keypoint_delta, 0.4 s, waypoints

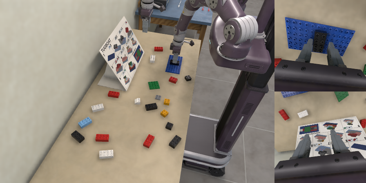R 64 648 1169, 0 100 0, -26 0 -96, 54. L 275 907 1216, 0 100 0, -26 0 -97, 40. Base. Camera 954, 1 71 71, 100 -2 0

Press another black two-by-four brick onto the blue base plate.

R500500500500500500500500500 L491479422484499456517500540 B500500500
